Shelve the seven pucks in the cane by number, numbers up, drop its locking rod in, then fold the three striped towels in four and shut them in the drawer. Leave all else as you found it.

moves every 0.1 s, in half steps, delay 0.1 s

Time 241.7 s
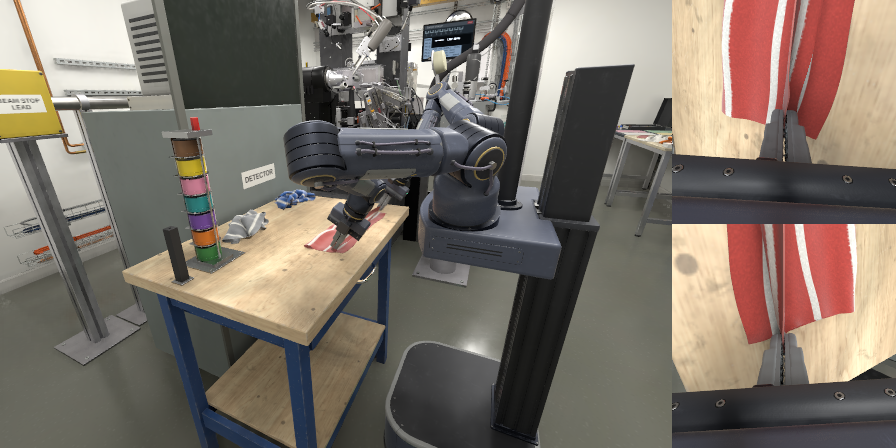C522 R540600551452586515424450542002e605497587 L496600467458586529579550466002e490518385

hold
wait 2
L499500499
R500500500
hold
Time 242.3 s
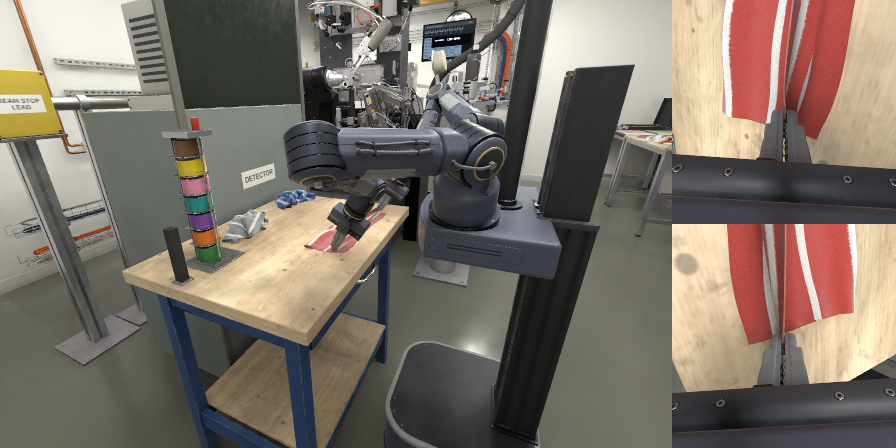C522 R540600550452586515424450542002e605497587 L495600467458586529579550466002e490518385

hold
hold
R510498495501500501500 L508500494500500503500
R517498491503500506500 L514500491503500506500
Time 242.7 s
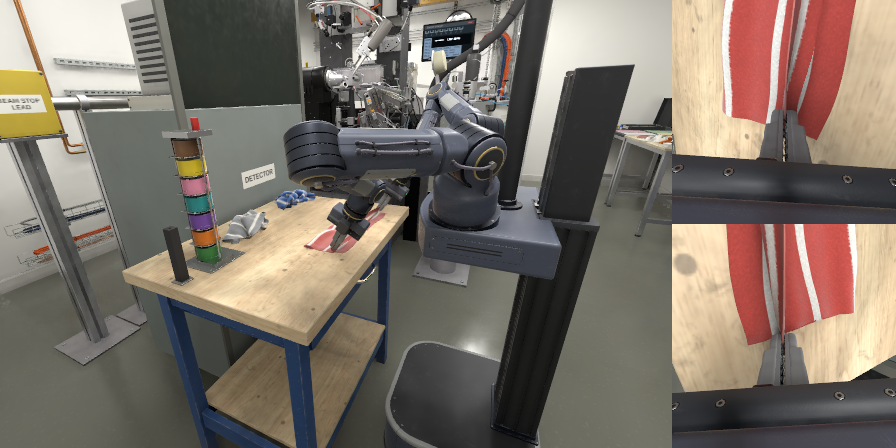C522 R540600550452586516424450542002e605497587 L495600467458586529579550466002e490518385

R519500488502502507500 L515498489505498507500
R519498488503502506518 L515498489503498506518
L510498493
R504496498501500501500 L504496496
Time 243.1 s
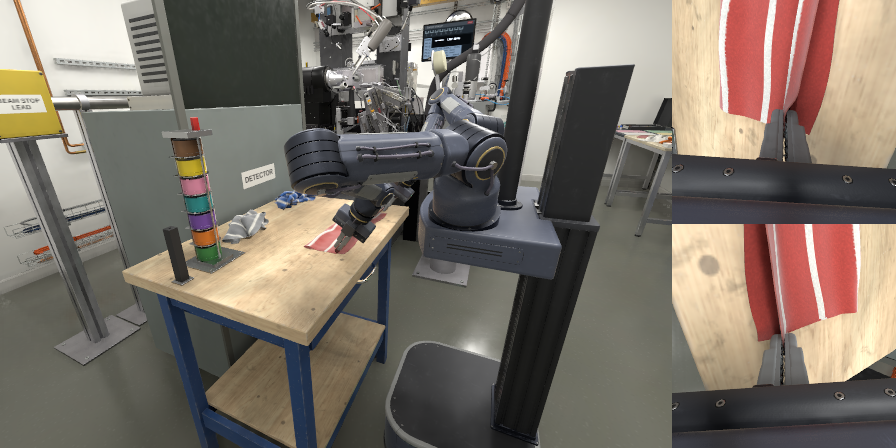C522 R544600548448584518427446541002e608502589 L499600465455584531578554467002e491521383

hold
R503496497
R510496493 L510498495
R518496489 L519496491
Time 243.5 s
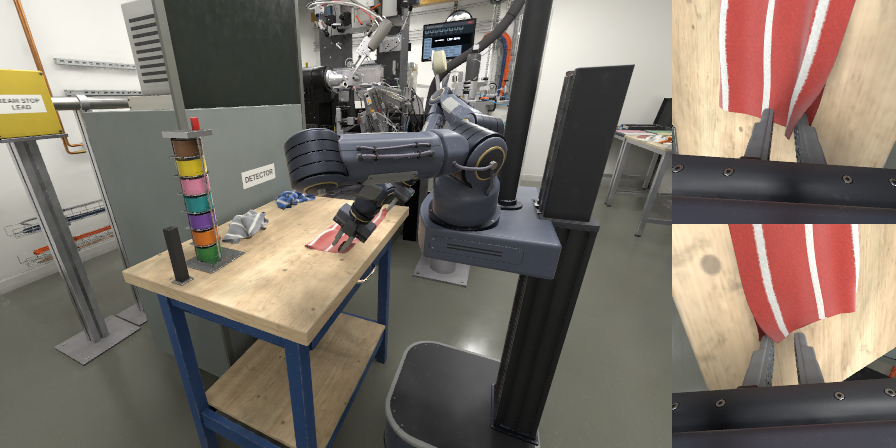C522 R544600548448584518427446541020e609502588 L499600464454584530578554467020e491520383

R524498489 L524496489
R524496489 L524496489
R523494486 L525494488501500501505
R524486489500500500520 L529486486500500500520e501504496
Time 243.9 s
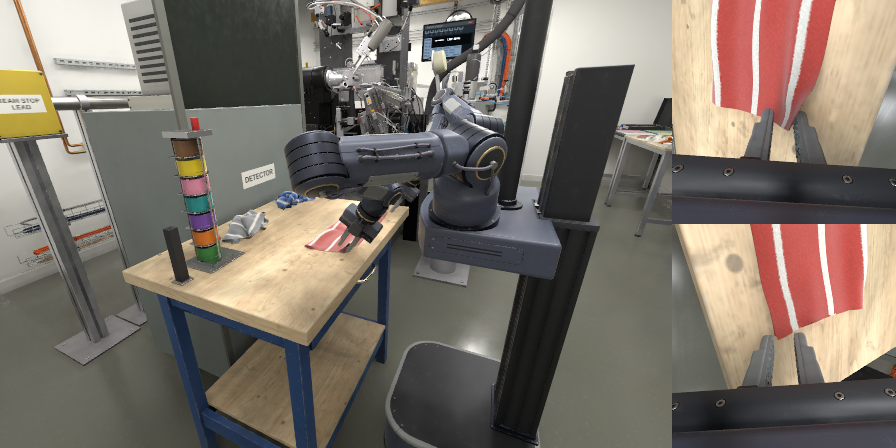C522 R549599546448584518427446541020e611503589 L504599462454584531577554467020e491521383

R518462492 L528462487e501480496
R508444494 L522444488500500500500
R503460497 L512462492
hold
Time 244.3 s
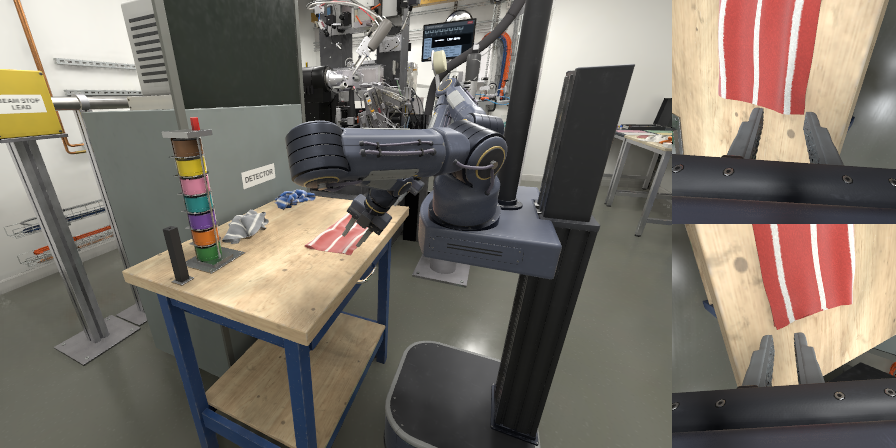C522 R552591544448584518427446541022e614494586 L509591459454584531577554467040e492517382

hold
R501500499
hold
hold
hold
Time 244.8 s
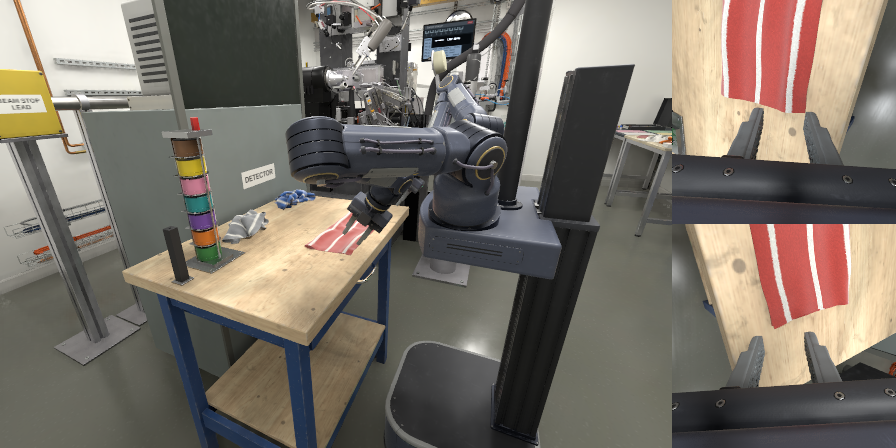C522 R552590544448584518427446541040e614491585 L509590460455584531578554467040e492516382

R483498495501488493500 L503498511503490497504
R464496492502476483500 L505498524505478491503
R454494488503472479500 L504500531505472488500
R456492486501474479500 L506502529507472490504
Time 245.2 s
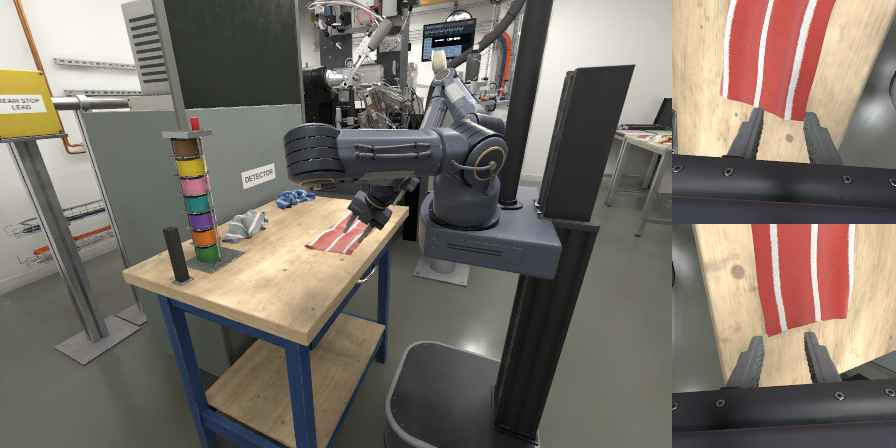C522 R547590543454588513418452532040e608485582 L509590463455585528583551477040e490518386

R460490488501474479500 L508500529507474490500
R458490489502472480500 L507500528507474490500e489532542
R458492489502474480500 L507500528505474491500e491534546
R457492491502474480500 L507500528504472490500e491530543
